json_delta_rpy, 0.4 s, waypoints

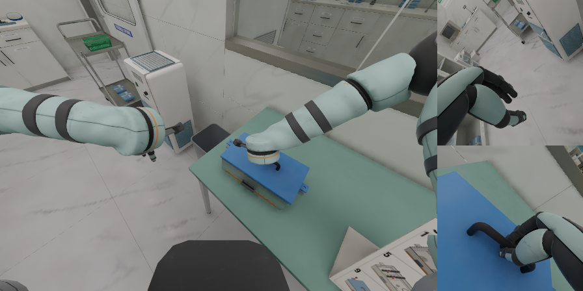R 441 -171 125, 3 -2 -100, 69 -73 3, 0, tips 13 35 104, 17 45 105, 4 43 105. L 387 205 227, 0 0 -100, -64 -76 0, 24, tips 12 -21 105, 18 -57 105, 4 -57 105. Base. Head 0 44. Camera 142 0 580, 62 0 -78, 0 -100 0

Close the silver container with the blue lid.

{"right": {"position": {"x": 0.0, "y": 0.0, "z": -2.0}, "rotation": {"roll": -0.5, "pitch": -0.9, "yaw": 0.5}, "thumb": {"thumb_x": 1.1, "thumb_y": 9.7, "thumb_z": -4.0}, "index": {"index_x": 0.2, "index_y": -6.7, "index_z": -3.0}, "middle": {"middle_x": 0.1, "middle_y": -2.3, "middle_z": -1.1}}, "left": {"position": {"x": 0.5, "y": 0.3, "z": -0.6}, "rotation": {"roll": 0.0, "pitch": 0.0, "yaw": 0.2}, "thumb": {"thumb_x": 0.1, "thumb_y": 0.9, "thumb_z": -0.5}, "index": {"index_x": -0.1, "index_y": 0.9, "index_z": 0.0}, "middle": {"middle_x": 0.0, "middle_y": -0.6, "middle_z": -0.2}}, "base": {"forward": 0.3, "left": -1.0, "turn_left": 0.1}}
